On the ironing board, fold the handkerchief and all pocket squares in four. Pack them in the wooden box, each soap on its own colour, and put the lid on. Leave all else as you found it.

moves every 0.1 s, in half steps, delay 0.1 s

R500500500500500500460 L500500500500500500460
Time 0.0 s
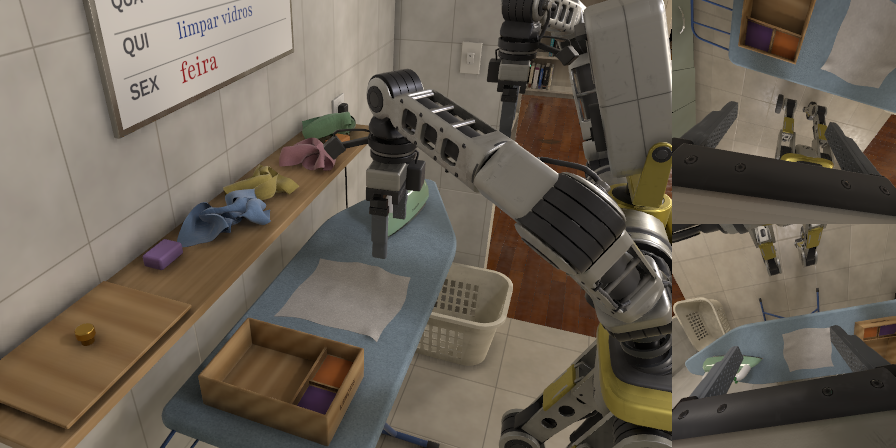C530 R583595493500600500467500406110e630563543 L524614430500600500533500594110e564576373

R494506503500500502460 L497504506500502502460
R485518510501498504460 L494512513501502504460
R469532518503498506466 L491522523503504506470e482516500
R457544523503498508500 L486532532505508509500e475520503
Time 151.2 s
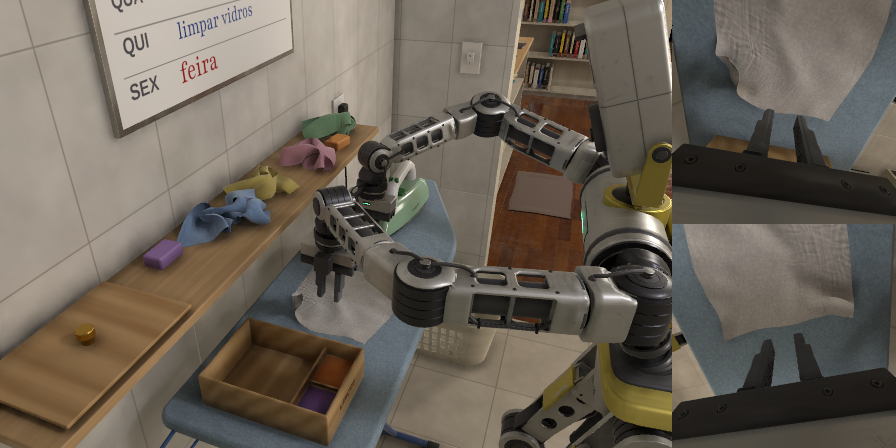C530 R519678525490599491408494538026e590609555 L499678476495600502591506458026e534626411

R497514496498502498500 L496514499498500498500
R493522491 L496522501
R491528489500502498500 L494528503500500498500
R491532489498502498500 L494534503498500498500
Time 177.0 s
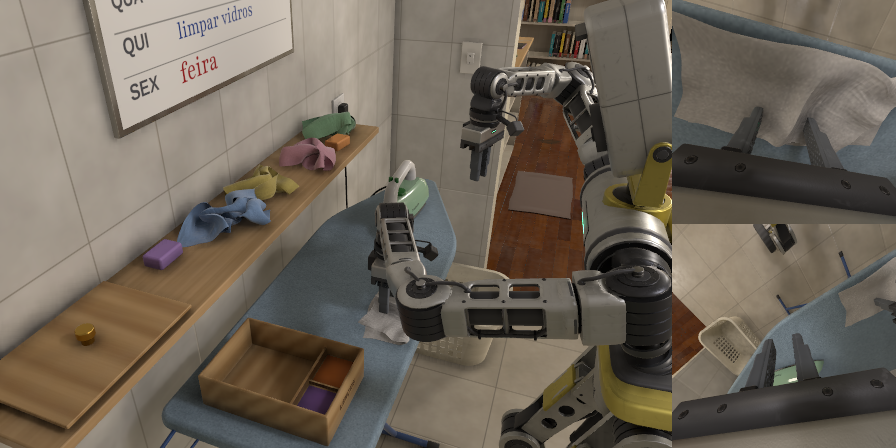C530 R585642539500600500432501426022e644600577 L531697494500600500462500408052e538642422

L500510498
L500510498500500500497
hold
L500510500498500498497
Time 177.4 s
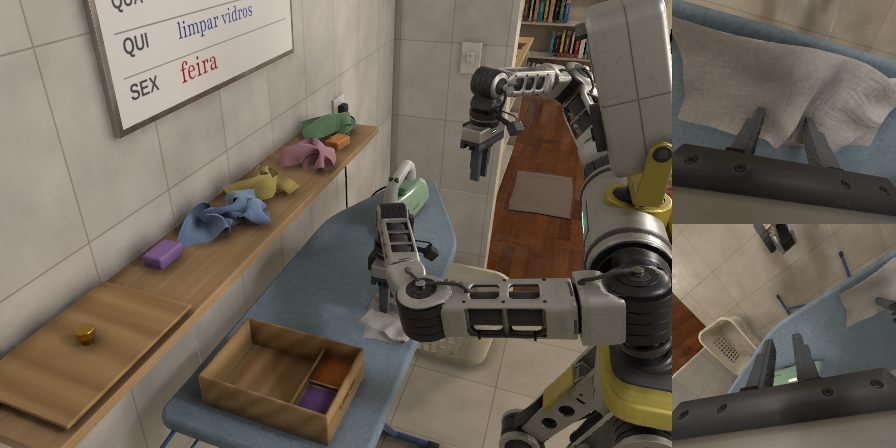C530 R585642539500600500432501426022e644600577 L531697494499600501462500408047e538642422

hold
L500512498500500498497
hold
L500510498498500500497
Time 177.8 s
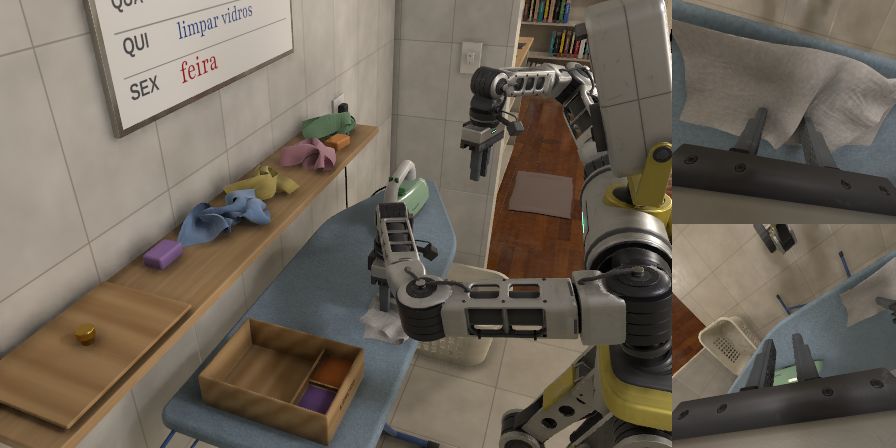C530 R585642539500600500432500426022e644600577 L531697494500600501461500408042e538642422

hold
L500510500500500498497
hold
L500510498500500500497
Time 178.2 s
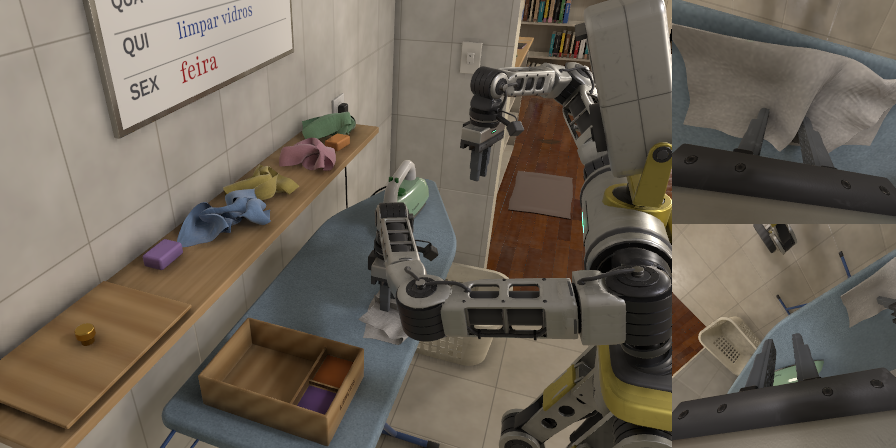C530 R585642539500600500432501426022e644600577 L531697494500600500461500408038e538642422

hold
L500510498498500498497
hold
L500510500500500500497
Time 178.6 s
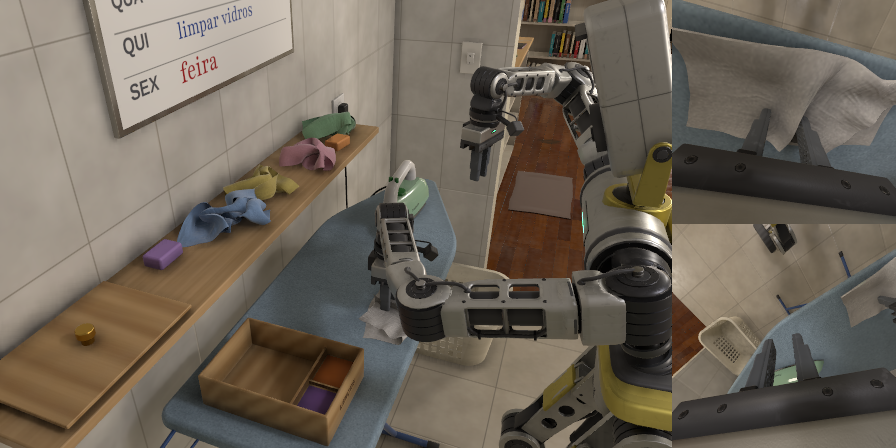C530 R585642539500600500432501426022e644600577 L531697494500600500461500408033e538642422

hold
L500512498500500498497
hold
L500510498498500500497
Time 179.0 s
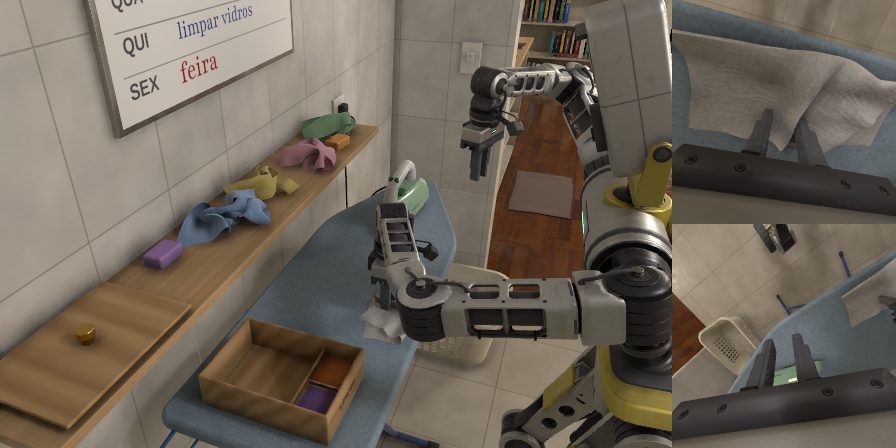C530 R585642539500600500432501426022e644600577 L531697494500600501461500408028e538642422

hold
L500512500500500498497
hold
L500510498498500500497
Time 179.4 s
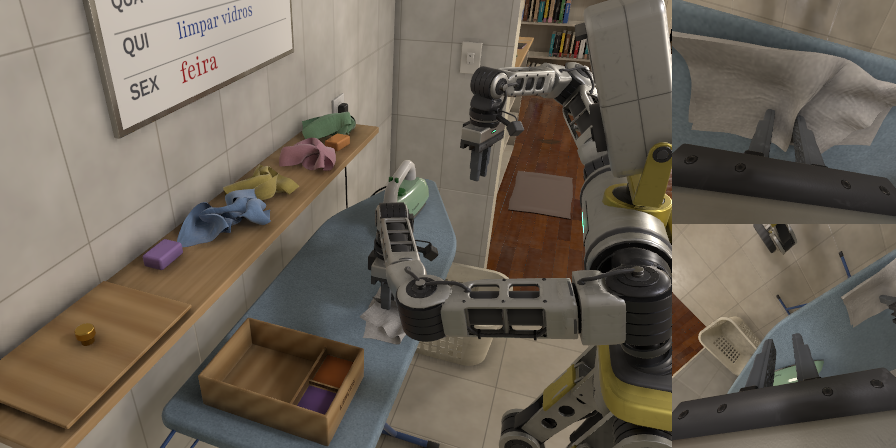C530 R585642539500600500432500426022e644600577 L531697494500600500461500408024e538642422

L500510498498500500500
L500512498500500498497
hold
L500510498498500500497
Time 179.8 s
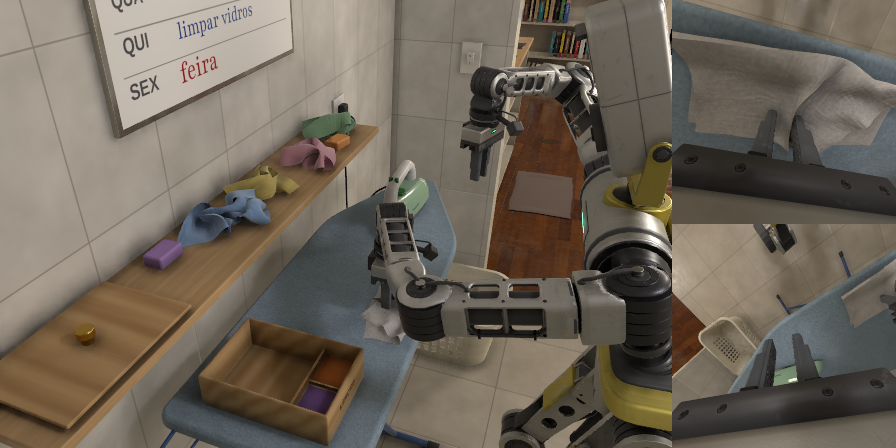C530 R585642539500600500432500426022e644600577 L531697494500600501461500408020e538642422

hold
L500512500500500498497
L500510498500500498500
L500510498498500500497
